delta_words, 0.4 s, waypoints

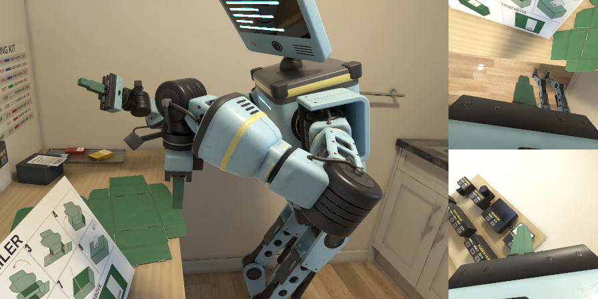R -396 183 927, -62 -40 -67, -8 -82 56, 0. L -63 329 551, 0 100 1, -10 -1 99, 0. Base. Camera 599, 3 36 93, 100 -9 0

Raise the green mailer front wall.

R left 50 down 67 away 33 tipnear 4 cw 8 tipright 23 open 1 L right 0 B500500500
